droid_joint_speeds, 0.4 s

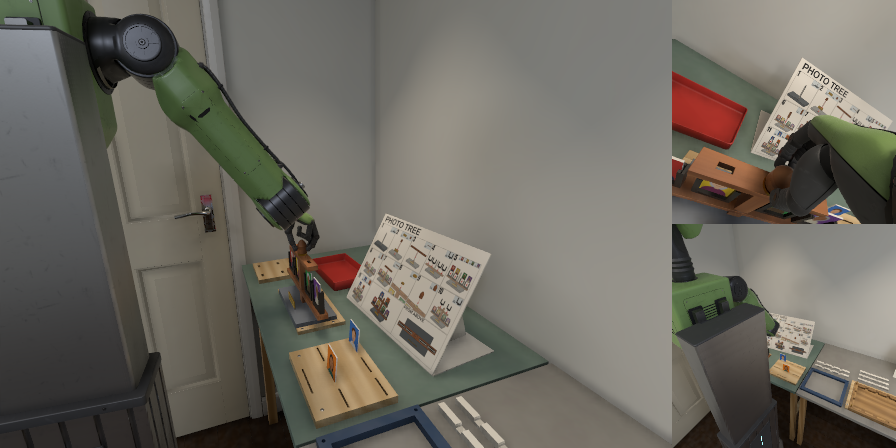R joints -9 37 106 -104 99, 339 -447 203, -3 0 -100, -10 -99 0, 23, tips 14 27 124, 24 66 125, 6 64 125, -11 43 56. Torso joints 913. Base. Camera -659 -306 558, 93 -23 -28, -25 -97 -3

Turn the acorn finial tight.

[0.00, 0.00, 0.00, 0.00, 0.00, 0.63, 0.001, -0.018, 0.001, -0.001, 0.015, 0.000, 0.000, 0.020, 0.001, 0.001, -0.004, 0.010, 0.000, 0.000, 0.000, 0.000]
